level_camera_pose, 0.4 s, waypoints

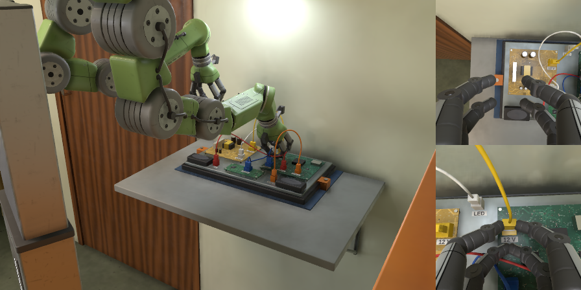R 199 549 1282, 29 85 43, 83 0 -56, 11, tips 19 -12 145, 18 16 146, -18 5 145, -18 -3 146. L -29 406 1376, 15 96 26, 84 1 -54, 35, tips 19 25 147, 18 -25 147, -18 -25 146, -18 25 147. Base. Camera 618, 0 38 93, 100 0 0
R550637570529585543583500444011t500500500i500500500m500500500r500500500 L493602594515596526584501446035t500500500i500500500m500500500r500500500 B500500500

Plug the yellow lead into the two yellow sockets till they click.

R549639569518595527583499445000t499539471i500445450m500450448r500551444 Lt500501500m500500501r500500501
